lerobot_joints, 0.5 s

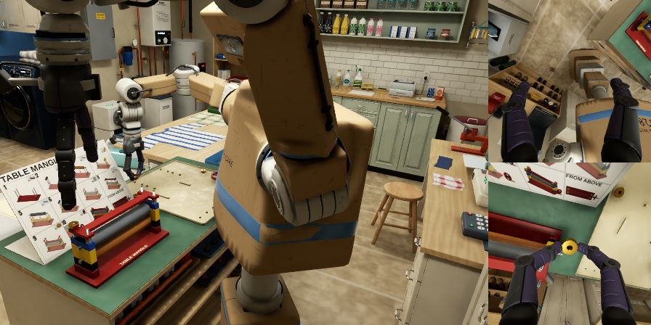R joints 104 69 -111 93 -81 4 -129, 348 -501 190, 1 0 -100, -46 -89 0, 20, tips 0 -19 145, 0 18 147. L joints 165 11 -141 92 -69 71 -121, 340 230 521, 0 0 -100, 0 -100 0, 126, tips 0 75 146, 0 -74 147. Torso joints 690. Base. Camera 219 705 725, -20 -90 -38, -98 20 4
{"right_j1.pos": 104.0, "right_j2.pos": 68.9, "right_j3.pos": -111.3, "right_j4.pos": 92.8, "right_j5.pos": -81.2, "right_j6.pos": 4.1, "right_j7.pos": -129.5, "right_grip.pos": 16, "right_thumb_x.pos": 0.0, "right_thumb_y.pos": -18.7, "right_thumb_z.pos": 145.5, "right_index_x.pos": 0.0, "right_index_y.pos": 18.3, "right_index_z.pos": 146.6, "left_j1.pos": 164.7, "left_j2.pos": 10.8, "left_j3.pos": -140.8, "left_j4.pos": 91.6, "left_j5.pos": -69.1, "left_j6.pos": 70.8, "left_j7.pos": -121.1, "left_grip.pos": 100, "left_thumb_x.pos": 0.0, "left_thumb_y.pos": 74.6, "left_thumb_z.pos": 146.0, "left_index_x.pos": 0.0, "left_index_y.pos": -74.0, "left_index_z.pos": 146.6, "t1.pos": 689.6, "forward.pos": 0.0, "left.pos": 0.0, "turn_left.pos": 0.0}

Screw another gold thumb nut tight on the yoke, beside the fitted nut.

{"right_j1.pos": 117.7, "right_j2.pos": 53.8, "right_j3.pos": -124.4, "right_j4.pos": 102.1, "right_j5.pos": -75.2, "right_j6.pos": 13.0, "right_j7.pos": -127.8, "right_grip.pos": 4, "right_thumb_x.pos": 0.0, "right_thumb_y.pos": -5.7, "right_thumb_z.pos": 140.7, "right_index_x.pos": 0.0, "right_index_y.pos": -1.2, "right_index_z.pos": 139.3, "left_j1.pos": 164.8, "left_j2.pos": 10.7, "left_j3.pos": -140.8, "left_j4.pos": 91.4, "left_j5.pos": -69.2, "left_j6.pos": 71.0, "left_j7.pos": -121.2, "left_grip.pos": 100, "left_thumb_x.pos": 0.0, "left_thumb_y.pos": 74.6, "left_thumb_z.pos": 146.0, "left_index_x.pos": 0.0, "left_index_y.pos": -74.0, "left_index_z.pos": 146.6, "t1.pos": 688.6, "forward.pos": 0.1, "left.pos": 0.1, "turn_left.pos": 0.0}
